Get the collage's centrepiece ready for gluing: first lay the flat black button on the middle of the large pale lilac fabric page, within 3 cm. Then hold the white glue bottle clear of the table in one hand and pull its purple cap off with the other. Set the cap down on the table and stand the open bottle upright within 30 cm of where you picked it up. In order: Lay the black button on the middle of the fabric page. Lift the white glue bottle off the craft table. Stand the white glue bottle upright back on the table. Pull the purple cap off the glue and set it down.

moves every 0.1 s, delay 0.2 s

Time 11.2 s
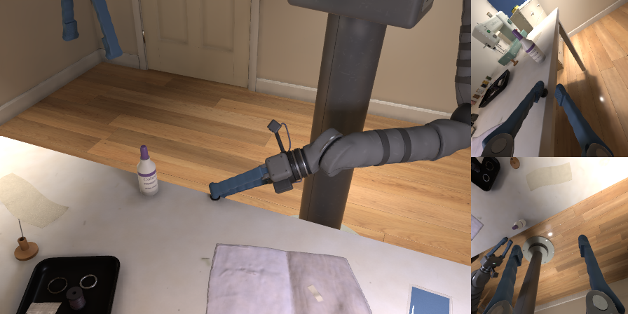C536 R433582450500600500422500562124e434533532 L494651423408538494525571566026e635620448

hold
L500501500501500500475
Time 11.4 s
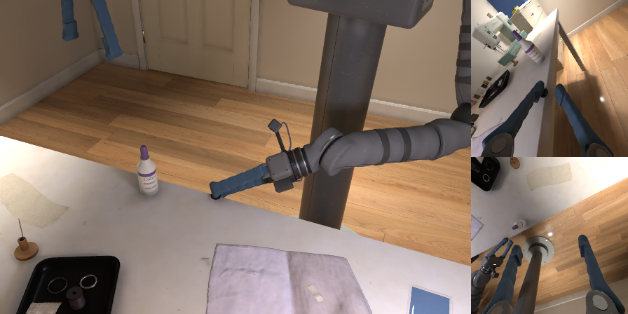C536 R433582450500600500422500562124e434533532 L494651424408538494525571566026e635620449

hold
hold
hold
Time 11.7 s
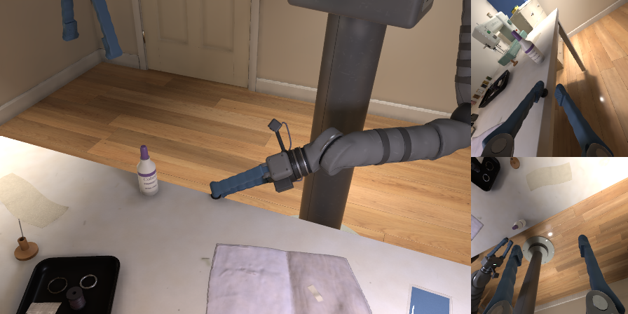C536 R433582450500600500422500562124e434533532 L494651424408538494525571566026e635620449

hold
hold
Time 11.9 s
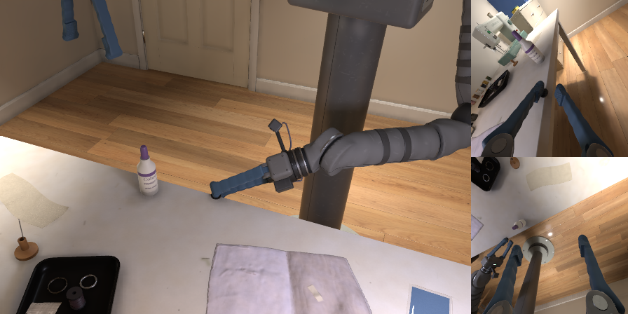C536 R433582450500600500422500562124e434533532 L494650424407537494524571566018e635620449

hold
L502506502
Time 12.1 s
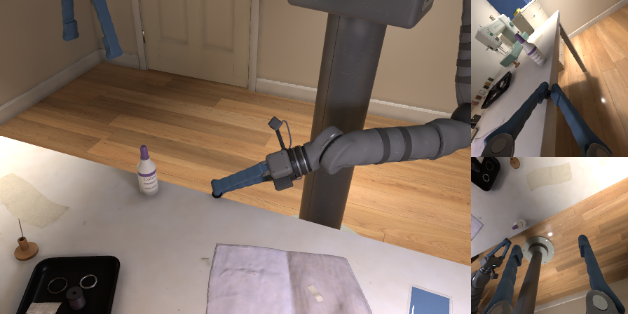C536 R433582450500600500422500562124e434533532 L493649424407537494524572565005e635620449

L502502502
L502494502
